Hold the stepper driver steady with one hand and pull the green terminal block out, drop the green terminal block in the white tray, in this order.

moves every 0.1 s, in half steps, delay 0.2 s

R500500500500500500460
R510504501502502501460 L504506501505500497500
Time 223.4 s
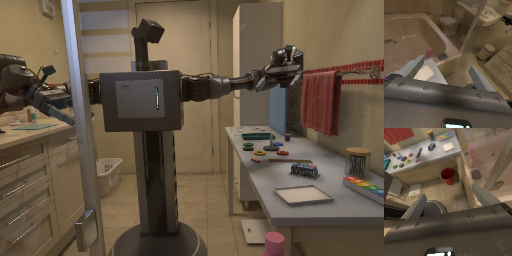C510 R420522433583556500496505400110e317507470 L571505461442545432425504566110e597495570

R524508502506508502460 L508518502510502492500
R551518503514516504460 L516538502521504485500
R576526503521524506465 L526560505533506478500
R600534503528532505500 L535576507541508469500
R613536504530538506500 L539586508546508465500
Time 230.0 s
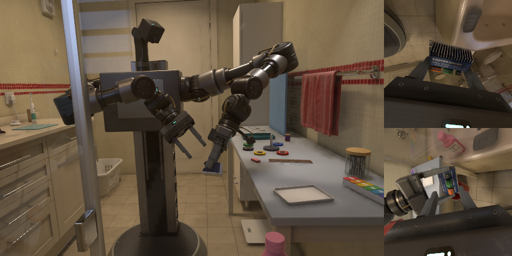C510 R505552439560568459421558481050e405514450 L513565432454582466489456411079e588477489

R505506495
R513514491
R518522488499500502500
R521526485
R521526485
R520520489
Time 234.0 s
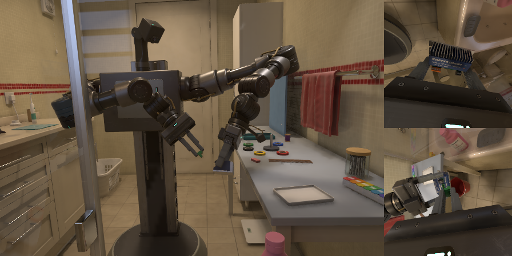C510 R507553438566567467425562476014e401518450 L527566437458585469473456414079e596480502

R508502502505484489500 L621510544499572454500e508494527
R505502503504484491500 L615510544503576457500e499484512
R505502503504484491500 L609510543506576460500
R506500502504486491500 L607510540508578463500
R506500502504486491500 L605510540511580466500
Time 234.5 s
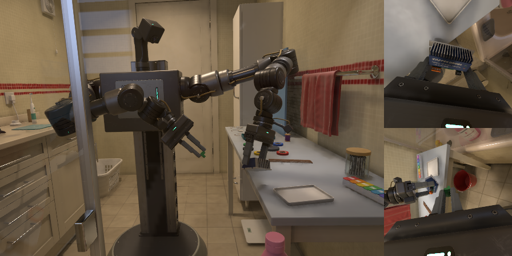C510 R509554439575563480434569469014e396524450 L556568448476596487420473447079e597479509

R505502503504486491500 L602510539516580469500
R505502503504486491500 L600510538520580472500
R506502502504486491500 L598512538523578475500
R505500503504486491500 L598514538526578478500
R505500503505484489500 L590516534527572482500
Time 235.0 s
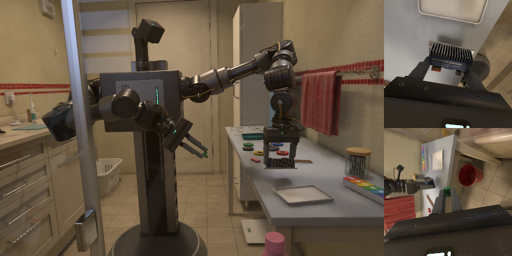C510 R511554439581558490442574465014e394527450 L578571457497600505400497501079e594472506

R505500503505484489500 L581518529526564488500
R506500502505484489500 L568522526523554491500
R506500502505484489500 L557524521520542493500
R505500503505484489500 L541528517514528495500
R505500503505486489500 L529530509507514498521
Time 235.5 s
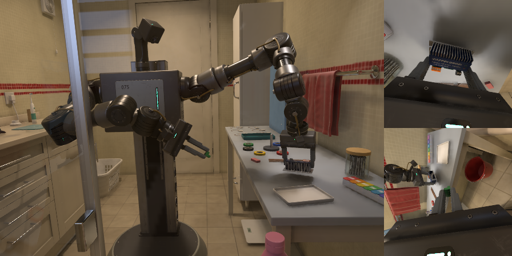C510 R512555440586550504455581461014e393531451 L600577465518596523419502559079e588469495

R503500503504490493500 L513520505502506499500
R501500502501496496500
R500500500
hold
hold
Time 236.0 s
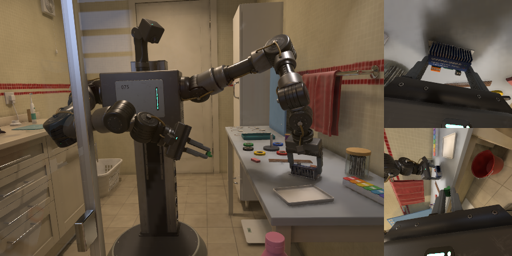C510 R513555440589545513464584460014e394532452 L605581467523594526425500567094e588472492

L498496499
L495482497
L490466491498500501500e499484510
L478446482494504509500e503472528
L465434476489508518460
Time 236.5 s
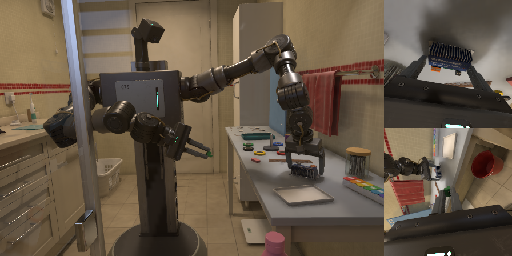C510 R513555440589545513463584460014e394532452 L604579467523594526425500566100e587470493

L447436474480514530460
L427448473471520542460
L408456472465524547460
L394458472463526548464
L379458473461528546500
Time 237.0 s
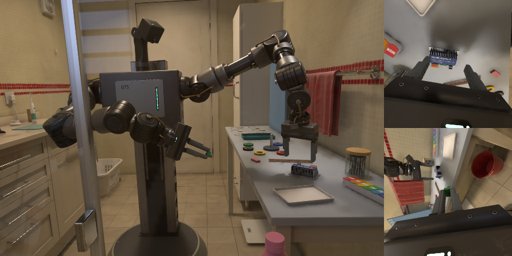C510 R513555440589544513464584460014e394532452 L594567461507599511432496573076e591465506

L367460472462528544500
L361462472460526543500
L359466472460526541500
L355470471458526541500
L355474471456526540500
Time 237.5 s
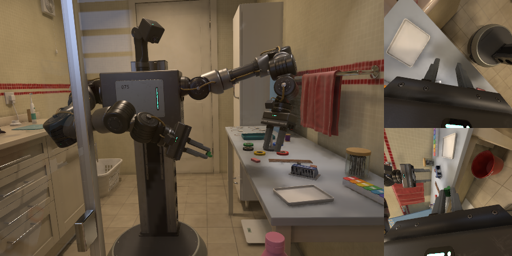C510 R513555440589545513463584460014e394532452 L562556454465591479453502588040e602481528

L363480471455524538500
L379486473458522535500
L407494476463518530500
L433500480471514524500
L464502489482508514500
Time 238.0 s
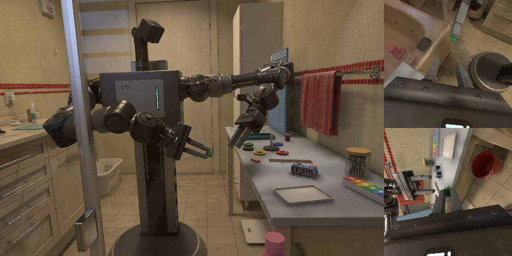C510 R513555440589545513463584460014e394532452 L532551447437568463468521592040e604492529

L485502496
hold
hold
hold
L497504497500500500494
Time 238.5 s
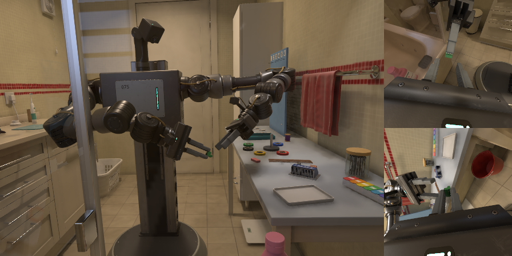C510 R513555440589545513463584460014e394532452 L523551444428556458471531591040e604497527

L489508493
L478514488
L473518485
L471522484
L473520485
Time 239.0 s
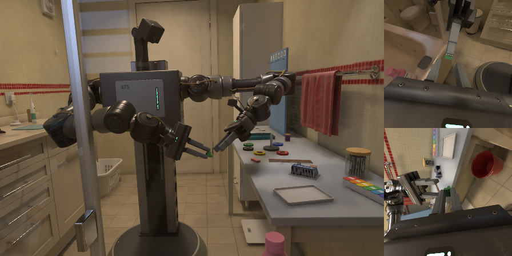C510 R513555440589545513463584460014e394532452 L520553442428556458471531591034e604504524

L478516488
L484512492
L491506496
hold
hold
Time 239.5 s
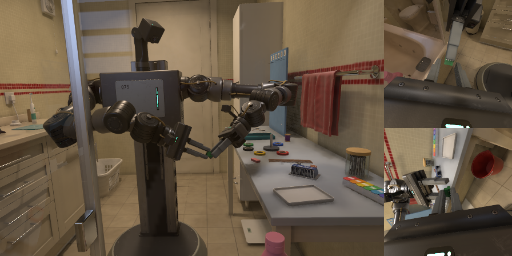C510 R513555440589545513463584460014e394532452 L515557440428556458471531591034e603512519

L500500500500500500466
hold
hold
hold
hold
hold
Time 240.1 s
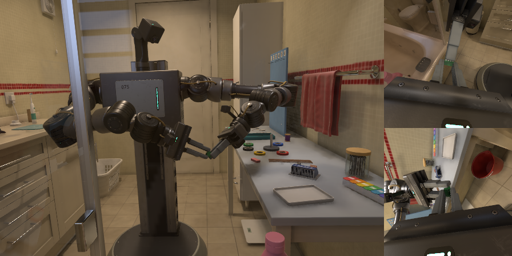C510 R513555440589545513463584460014e394532452 L515557440428556459471531591020e602513519

hold
hold
R499500502500500500522
hold
hold
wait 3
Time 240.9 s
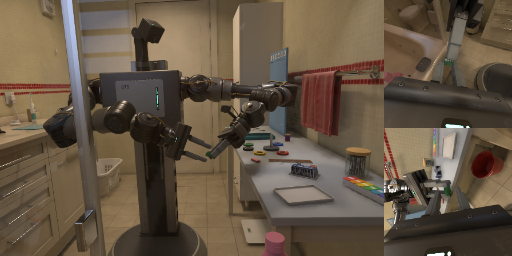C510 R513555440589545513463584460036e394532452 L515557440428556458471531591020e602513519

L503500503
L514502504
L534504505
L555504504501496496500
L579508498503488490500
L601512487503478480500
